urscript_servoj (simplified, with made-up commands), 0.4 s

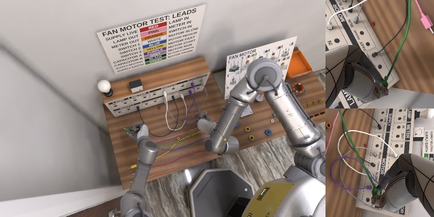R joints 112 39 -117 131 -131 92 -96, 515 -201 168, 26 -70 -66, 93 36 0, 1, tips 17 39 134, 17 62 136, 7 49 67, -11 47 60. L joints 105 42 -133 98 10 -28 40, 771 106 152, 79 35 -51, -15 91 38, 0, tips 16 -38 135, 17 -61 136, 7 -48 68, -12 -47 60. Torso joints 753. Base. Camera 480 174 1187, 22 -25 -94, -77 -64 -1
right: servoj([1.9623, 0.6828, -2.0379, 2.2869, -2.2841, 1.6029, -1.6699])
right: rq_move(254)
right: set_thumb([0.017, 0.039, 0.134])
right: set_index([0.017, 0.062, 0.136])
right: set_middle([0.007, 0.049, 0.067])
right: set_ring([-0.011, 0.047, 0.060])
left: servoj([1.8362, 0.7245, -2.3196, 1.7187, 0.1663, -0.4902, 0.6918])
left: rq_move(255)
left: set_thumb([0.016, -0.038, 0.135])
left: set_index([0.017, -0.061, 0.136])
left: set_middle([0.007, -0.048, 0.068])
left: set_ring([-0.012, -0.047, 0.060])
set_torso([0.753])
set_base([0.000, 0.000, 0.0000])

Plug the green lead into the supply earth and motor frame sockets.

right: servoj([2.0448, 0.7298, -2.0242, 2.2029, -2.3454, 1.3788, -1.8909])
right: set_thumb([0.021, 0.067, 0.122])
right: set_index([0.022, 0.033, 0.122])
right: set_middle([0.007, 0.049, 0.068])
right: set_ring([-0.011, 0.046, 0.060])
left: servoj([1.7951, 0.7066, -2.3309, 1.5329, 0.0739, -0.1948, 0.5133])
left: set_thumb([0.020, -0.070, 0.121])
left: set_index([0.024, -0.028, 0.120])
left: set_ring([-0.011, -0.046, 0.060])
set_base([0.000, 0.000, -0.0001])
